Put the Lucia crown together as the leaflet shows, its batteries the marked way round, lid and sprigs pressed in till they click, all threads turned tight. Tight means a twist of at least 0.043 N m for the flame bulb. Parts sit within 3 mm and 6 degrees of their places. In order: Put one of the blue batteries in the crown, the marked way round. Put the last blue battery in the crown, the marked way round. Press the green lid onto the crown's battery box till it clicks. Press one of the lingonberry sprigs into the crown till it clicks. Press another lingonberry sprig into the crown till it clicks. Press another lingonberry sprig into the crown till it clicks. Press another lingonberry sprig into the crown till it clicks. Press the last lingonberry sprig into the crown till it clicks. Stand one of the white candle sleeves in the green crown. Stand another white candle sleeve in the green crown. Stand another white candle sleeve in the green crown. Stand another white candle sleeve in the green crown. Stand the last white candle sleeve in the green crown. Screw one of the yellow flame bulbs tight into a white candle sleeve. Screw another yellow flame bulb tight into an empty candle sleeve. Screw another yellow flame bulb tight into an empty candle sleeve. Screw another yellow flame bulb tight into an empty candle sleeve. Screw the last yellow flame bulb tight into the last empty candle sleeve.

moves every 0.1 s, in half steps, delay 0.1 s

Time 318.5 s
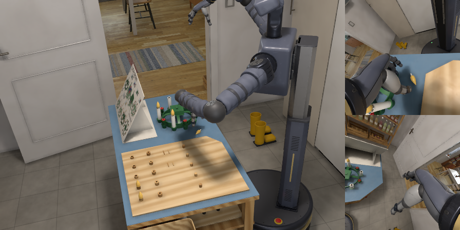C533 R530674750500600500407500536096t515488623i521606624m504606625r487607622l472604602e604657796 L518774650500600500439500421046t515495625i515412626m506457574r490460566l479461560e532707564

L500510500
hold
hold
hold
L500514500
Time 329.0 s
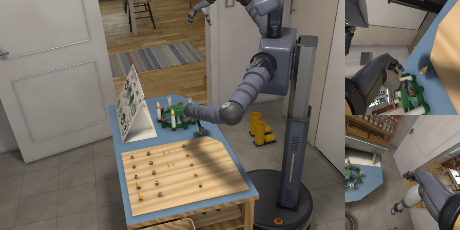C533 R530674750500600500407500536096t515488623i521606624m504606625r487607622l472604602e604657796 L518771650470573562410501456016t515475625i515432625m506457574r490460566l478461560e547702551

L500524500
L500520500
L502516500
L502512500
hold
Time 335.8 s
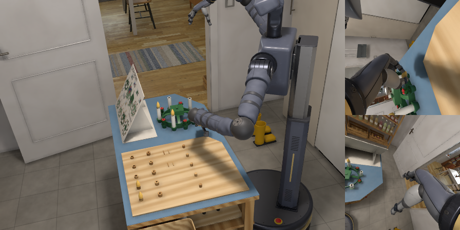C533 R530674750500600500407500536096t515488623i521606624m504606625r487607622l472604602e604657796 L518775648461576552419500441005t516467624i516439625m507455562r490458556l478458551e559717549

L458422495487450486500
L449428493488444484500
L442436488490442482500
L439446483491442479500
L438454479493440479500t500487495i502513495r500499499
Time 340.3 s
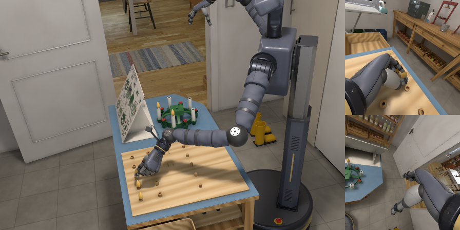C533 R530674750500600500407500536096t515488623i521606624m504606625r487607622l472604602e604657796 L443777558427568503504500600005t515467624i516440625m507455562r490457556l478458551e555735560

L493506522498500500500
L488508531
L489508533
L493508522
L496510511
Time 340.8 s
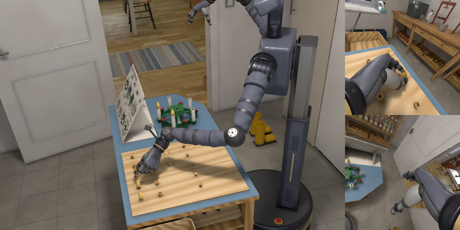C533 R530674750500600500407500536096t515488623i521606624m504606625r487607622l472604602e604657796 L441779564427568502504501600005t515467624i516440625m507455562r490457556l478458551e553739564

hold
L500504500t502486496
L500506500
L500510500
L500510500
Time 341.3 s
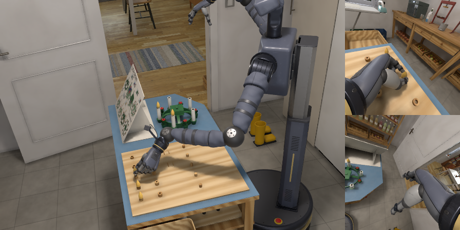C533 R530673750500600500407500536096t515488623i521606624m504606625r487607622l472604602e604657796 L440781566427568502504501600005t516467624i516440625m507455562r490457556l478458551e552740565

L502508500
hold
L500500500
hold
hold
L500504500
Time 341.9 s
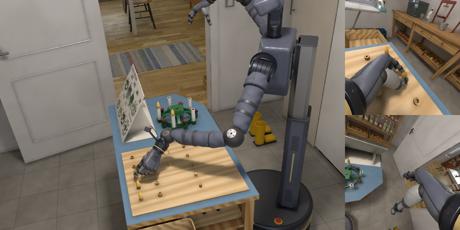C533 R530674750500600500407500536096t515488623i521606624m504606625r487607622l472604602e604657796 L440782566427568503504501600005t516467624i516440625m507455562r490457556l478458551e553741566

L500508500
hold
L500502500
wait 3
Lt500493498i501506498
Lt499500500i500501500
Lt500502500i500499500
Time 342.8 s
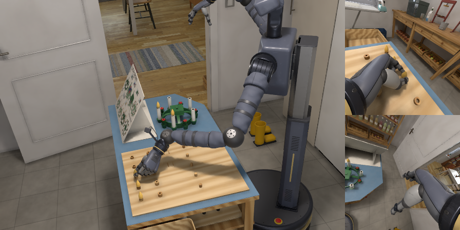C533 R530673750500600500407500536096t515488623i521606624m504606625r487607622l472604602e604657796 L440784566427568503504501600006t516468624i516439625m507455562r490457556l478458551e553742567

Lt500503500i500498500
Lt501503500i500496500
Lt500504500i500495500m500500502r500501502l500501501
Lm500501507r501503503l500500503
Lt499503500m500500507r500502506l500501503
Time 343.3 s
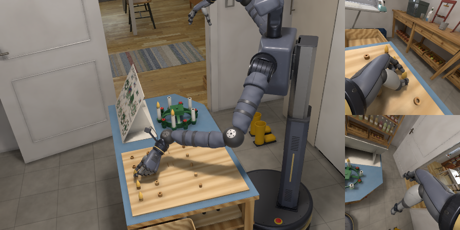C533 R530673750500600500407500536096t515488623i521606624m504606625r487607622l472604602e604657796 L440784566427568503504501600012t516472624i515435625m507455563r490457556l478459551e553742567

Li499498500m500501504r500501504l501502506
Lm500500502r500500503
Li500499500m500500502r500500502l500500503
Lm500499503r500500502l500500502
Lm500500502r500500502
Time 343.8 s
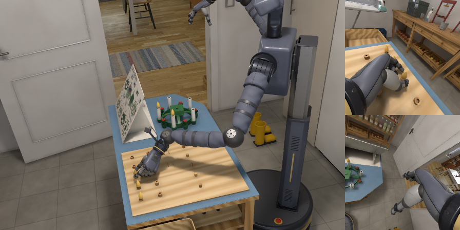C533 R530673750500600500407500536096t515488623i521606624m504606625r487607622l472604602e604657796 L440784566427568503504501600016t515475624i515431625m507456570r490460562l478460558e553742567

Lm500500502r500500502
Lm499500502r500500502l501500501
L502490500r500500502
L502474500m500500502
L500454500t500506500i500494500e498476482
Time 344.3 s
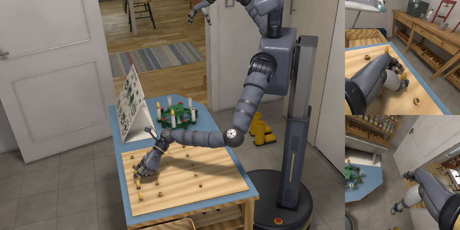C533 R530674750500600500407500536096t515488623i521606624m504606625r487607622l472604602e604657796 L440782566427568502504501600016t515475624i515431625m506456573r490460565l479461559e553741566

L500436500
L498426500500500490500
L496430501500500471500
L494438499499500455500
L492450502499500447500
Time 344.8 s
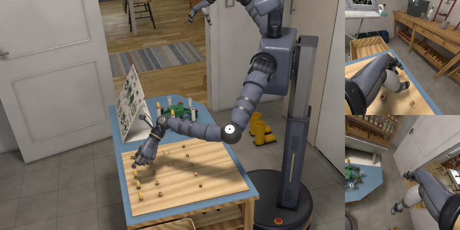C533 R530673750500600500407500536096t515488623i521606624m504606625r487607622l472604602e604657796 L440764565441581502504500600025t515480624i515425625m507456574r490460566l479461560e546732564

L492458502498500443500
L492462502498500443500
L492468502497500447500
L492480502498500453500
L494496501498500464500
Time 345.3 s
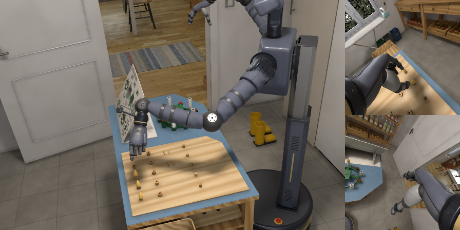C533 R530674750500600500407500536096t515488623i521606624m504606625r487607622l472604602e604657796 L440756566487599501504500600025t515480624i515425625m507456574r490460566l479461560e526723579

L496510501498500474500
L500520500499500484500
L500520500
L500518498
L500514498
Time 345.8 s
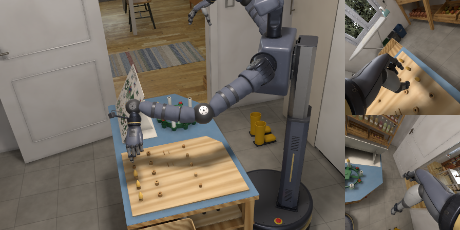C533 R530673750500600500407500536096t515488623i521606624m504606625r487607622l472604602e604657796 L440760566500600500504500600025t515480624i515425625m507456574r490460566l479461560e522721585

L500508500
hold
hold
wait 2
Lt500504501i500496501m499500504
Lt500513502i502486502m499495523
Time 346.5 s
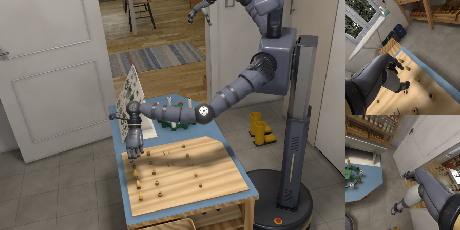C533 R530674750500600500407500536096t515488623i521606624m504606625r487607622l472604602e604657796 L440761566500600500504500600025t515481624i515425625m506456574r490460566l479461560e522721585

Lt500523500i504475500m498472544
Lt500526498i506478499m498449544
Lt500520497i506484497m499451527
Li505492498m503465507
Lm503481501
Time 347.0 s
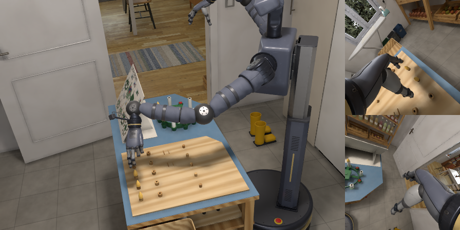C533 R530674750500600500407500536096t515488623i521606624m504606625r487607622l472604602e604657796 L440761566500600500504500600096t515511623i523396625m504404625r490460566l479461560e522721585

Lm502490500
hold
hold
L500494500500508500500t500488502i500510501m500506500
L500490500500518500500t500483502i500515501m500512500
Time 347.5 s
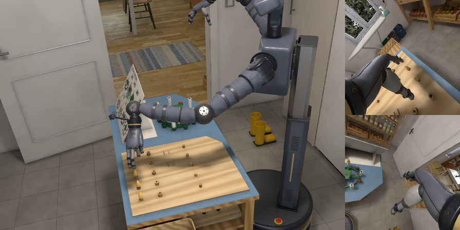C533 R530674750500600500407500536096t515488623i521606624m504606625r487607622l472604602e604657796 L440760566500600500506500600096t515510623i524397625m506395625r490460566l479461560e522721584

L502486500500526500500t500485501i500514501m500512500
L502486500500534500500t500490500i500512500m500512500
L500492502500542500500t500490500i500512500m500512500e529498455
L498498502500548500500t500488500i500511500m500512500
L500508500500554500500t500489500i500512500m500512500
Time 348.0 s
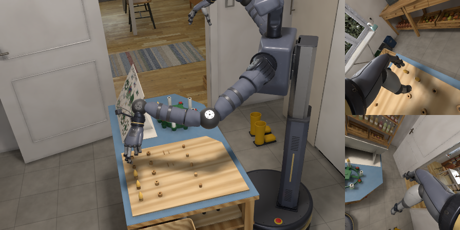C533 R530673750500600500407500536096t515488623i521606624m504606625r487607622l472604602e604657796 L440758566500600499540501592057t515489625i524419626m506415625r490460566l479461560e529722574

L500514500500556500500t500491500i500512500m500512500
L500516500502556500500t500491500i500506500m500512500
L500516500502554500500t500492500i500506500m500505500
L500518500500556500500t500496500m500505500
L500518500500554502500t500499499m500502499
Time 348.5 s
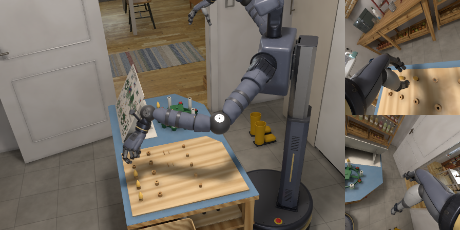C533 R530673750500600500407500536096t515488623i521606624m504606625r487607622l472604602e604657796 L440763566500600499581500559031t515476625i524431626m506429626r490460566l479461560e539721563

L500518500502548502500t500494498i499504499m500506499r500500499l500500499
L500516498502540500500t500499500i499500500m500501500r500500501l500501500
L500514498500530500500i500499500
L500514500500520500500r500500501l500500501
L500516502500510500500
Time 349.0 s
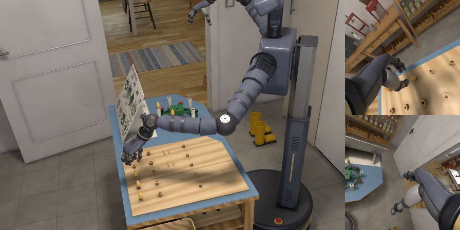C533 R530674750500600500407500536096t515488623i521606624m504606625r487607622l472604602e604657796 L440767566500600500596500529028t515475625i524432625m506432625r490460566l479461560e543720559

L502518500
L502516500
L500510500
hold
L500502500
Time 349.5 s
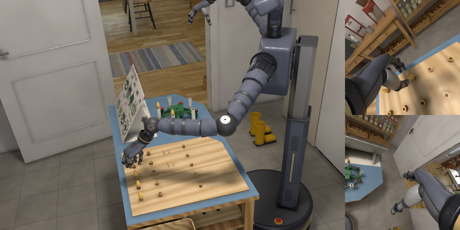C533 R530673750500600500407500536096t515488623i521606624m504606625r487607622l472604602e604657796 L440770566500600500596500527029t515475625i524432625m506432625r490460566l478461560e543721560

hold
hold
L500512500
L498526502502500502500
L497538503
L496544501500500500500
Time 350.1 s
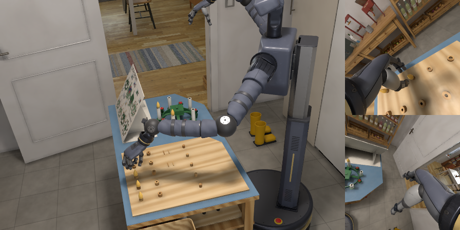C533 R530673750500600500407500536096t515488623i521606624m504606625r487607622l472604602e604657796 L439774566499600501596501527029t515475625i524432625m506431625r490460566l478461560e543723561

L498544500
L500538498t500498500i500501500
L500526500t500494499i500503500m500502500r500500499l500500499
L500512500t500497500m500503500
L500504500t500495499m500503499
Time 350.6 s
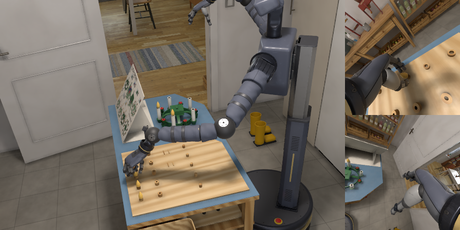C533 R530674750500600500407500536096t515488623i521606624m504606625r487607622l472604602e604657796 L439784566500600500596500527024t515472624i524433626m506432625r490460566l478461560e542727563

Lt500501500m500501500
Lr500500501
Lt500498501i500505500m500503501
Lt500496500m500505500
Lt500495500i500506500m500505500
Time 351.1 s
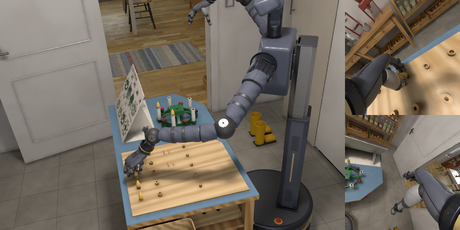C533 R530674750500600500407500536096t515488623i521606624m504606625r487607622l472604602e604657796 L439784566499600500596500527017t515469625i524438626m506437626r490460566l478461559e542727563

Lt500494500i500506500m500506500
Li500506500m500505500
Lt500499500i500503500m500501500
Lt500494497i499502498m500502498r500500499
Lt501488496i499504498m500504497r500500497l501499498
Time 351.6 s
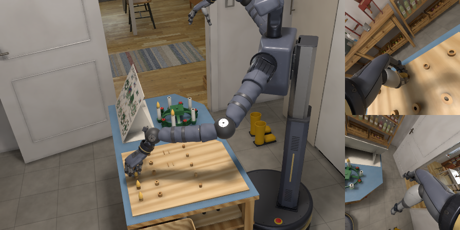C533 R530673750500600500407500536096t515488623i521606624m504606625r487607622l472604602e604657796 L439784566499600500596501527012t515468625i524442626m506440626r490460566l478461559e542727563

Lt502485495i499505498m500506497
Li499506498r500500497l501499497
Lt501487496i498507498r500500497
Lm499507497r500500497l500500498
Lr500500497l500500498
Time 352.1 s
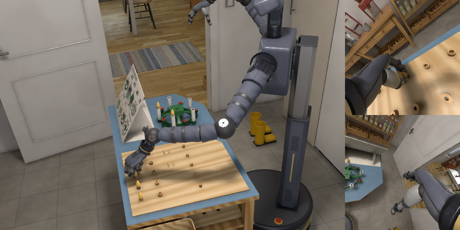C533 R530673750500600500407500536096t515488623i521606624m504606625r487607622l472604602e604657796 L439784566499600500596500527010t515466624i524442626m507440625r490460562l479460556e542727563

L500498500
L500492500m500506498r500500497l500499498
L502482502
L502466502
L505450505r500499498l500499498e502474483
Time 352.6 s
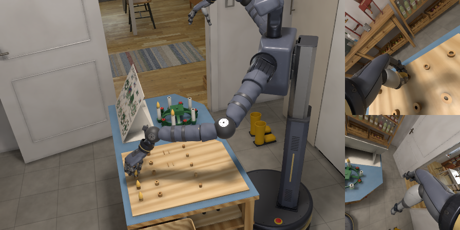C533 R530674750500600500407500536096t515488623i521606624m504606625r487607622l472604602e604657796 L439780566499600500596501527010t515466624i524442626m506440625r490460558l479459553e543725562

L515436521e509466476
L527430541
L545434566r499499499l500500499
L559440585
L568452598
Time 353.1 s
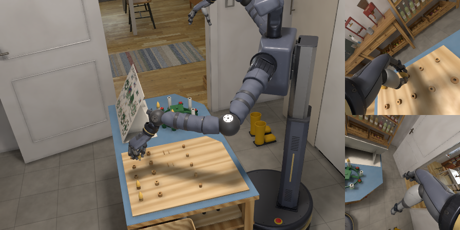C533 R530673750500600500407500536096t515488623i521606624m504606625r487607622l472604602e604657796 L448763580499600500596501527010t515466624i524442626m506440625r490458556l478458551e547716555

L570464604r500498499
L570472606502506498500
L572476605502512498500
L572480605500522498500
L572484607500534500500
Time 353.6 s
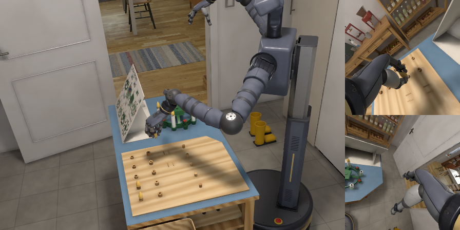C533 R530674750500600500407500536096t515488623i521606624m504606625r487607622l472604602e604657796 L468755608499600500598501519010t515466624i524442626m506440625r490457555l478458551e548715554

L573488609502544500500
L573492609502548498500
L571492609500552498500e482522520
L570494608500554498500
L572496607502554498500
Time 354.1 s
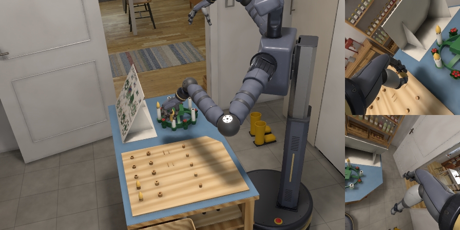C533 R530673750500600500407500536096t515488623i521606624m504606625r487607622l472604602e604657796 L485753634499600499598501479010t515466624i524442626m506440625r490457555l478458551e546719557

L572498607502552500500
L572500607502550500500
L570504606500546500500
L561506591500536500500
L549508575500526500500
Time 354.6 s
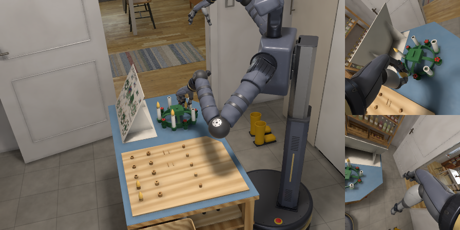C533 R530673750500600500407500536096t515488623i521606624m504606625r487607622l472604602e604657796 L505753663499600500578501438010t515466624i524442626m506440625r490457555l478458551e538731570

L537512556502516500500
L524516536502510500500
L514518517
L505518505
L500516500
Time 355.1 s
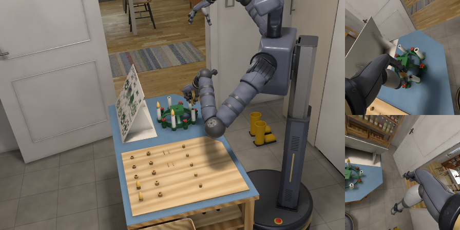C533 R530673750500600500407500536096t515488623i521606624m504606625r487607622l472604602e604657796 L512757674499600500571501429010t515466624i524442626m506440625r490457555l478458551e535738581

L498512498
hold
hold
hold
L500506502500500498500
L501514504
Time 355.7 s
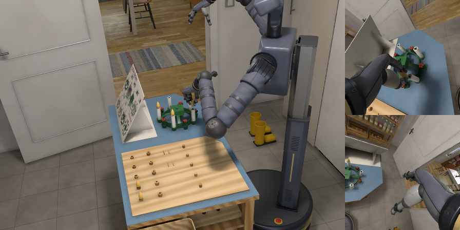C533 R530674750500600500407500536096t515488623i521606624m504606625r487607622l472604602e604657796 L512759674499600501571501429010t515466624i524442626m506440625r490457555l478458551e535739580

L500512502
L500506500
L498506500
L500510500
L500510500
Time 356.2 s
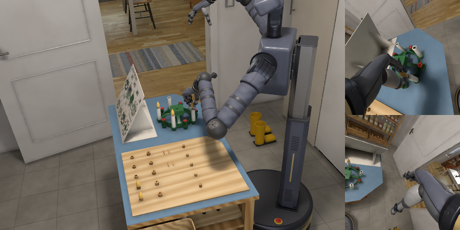C533 R530673750500600500407500536096t515488623i521606624m504606625r487607622l472604602e604657796 L512762674500600500571500429010t515466624i524442626m506440625r490457555l478458551e536740580

L500508500
hold
L500502500
hold
hold
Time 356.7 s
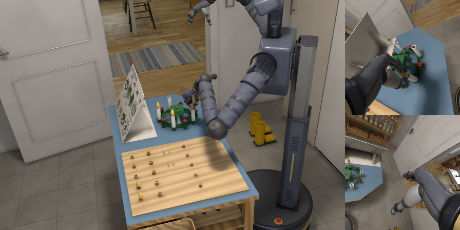C533 R530673750500600500407500536096t515488623i521606624m504606625r487607622l472604602e604657796 L512763674500600500571500429010t515467624i523442626m506441625r490457555l478458551e537740580

hold
L500502500500524500500
L500502500498550500500
L500502498498572498500
L498502498500590498500
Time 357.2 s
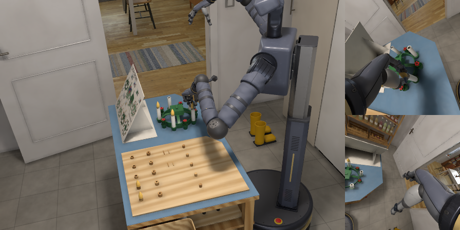C533 R530673750500600500407500536096t515488623i521606624m504606625r487607622l472604602e604657796 L512763674500600499544499410010t515466624i523442626m506441625r490457555l478458551e536735576

L498502498502600498500
L498502498502602500500
L498502500502602500500
L498502500500602500500t500487496
L498502500500592500500
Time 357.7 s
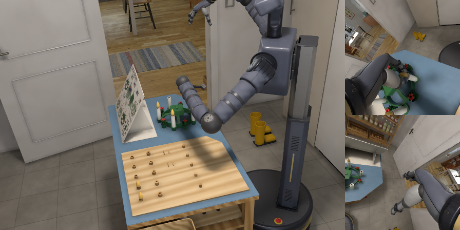C533 R530673750500600500407500536096t515488623i521606624m504606625r487607622l472604602e604657796 L512763674500600500454500411010t515467624i523442626m506441625r490457555l478458551e528731583

L498502500500578498500
L498502502500560498500
L498502502500540500500t499491497i499505498m500504498
L498502500500522500500t500497499i500502499m500501499
Lt500501500i500499500m500499500
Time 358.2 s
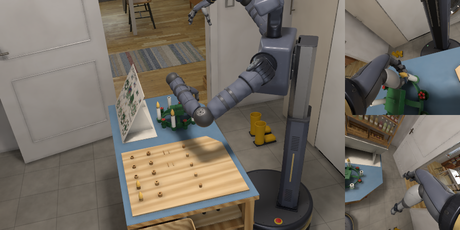C533 R530673750500600500407500536096t515488623i521606624m504606625r487607622l472604602e604657796 L512763674500600500419500442011t515467624i524442626m506441625r490457555l478458551e522731594

Lt500502500i500498500m500498500
Lt500503500i499497500m500497500
Lt500504500i500496500m500496500
Lt500505500i500491500m500493500r500502504l500502504
Lm500495500l500501503
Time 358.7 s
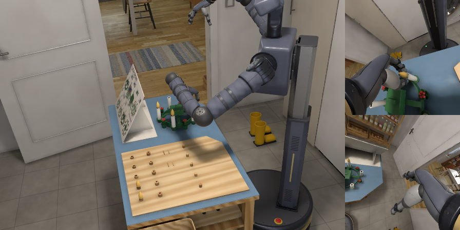C533 R530674750500600500407500536096t515488623i521606624m504606625r487607622l472604602e604657796 L511763674500600500418500443021t515472624i524436626m506435625r490457556l478459551e522731595

Li500496500r500502507l501502506
hold
L502498500500496502500r500500502l500500503
L502498502495474505500r500500502l500500502
L500500502491448508500r500500502l500500502
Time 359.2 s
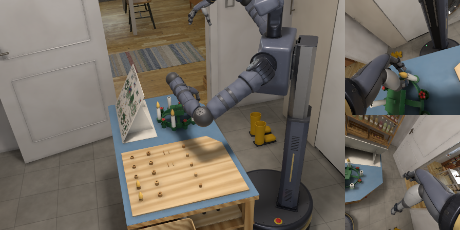C533 R530674750500600500407500536096t515488623i521606624m504606625r487607622l472604602e604657796 L512763674499600500420499441027t515474624i524432626m506432625r490459563l478460557e522731594

L500498502486424511500l501501502
L502498502480408512500r500500502
L501498504478402511500
L499498504479400507500r500501501
L497498505478400501500
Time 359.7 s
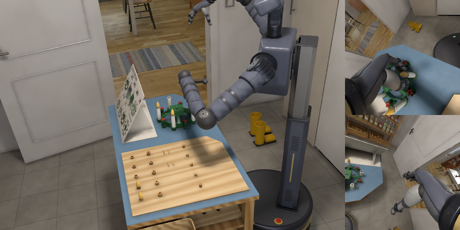C533 R530673750500600500407500536096t515488623i521606624m504606625r487607622l472604602e604657796 L511763674499598478495478403027t515474624i524432626m506432625r490459566l479461559e525729587

L495498505476398495500
L495498503477398491500
L494498501479404490500
L496498499486424491500
L498498498490450492500
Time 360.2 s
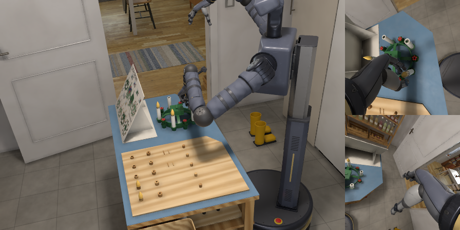C533 R530674750500600500407500536096t515488623i521606624m504606625r487607622l472604602e604657796 L511762675528592471563460434027t515474624i524432626m506432625r490460566l479461559e522731594

L498500498495476495500
L500500500
hold
L502500500500500500500
L500500500
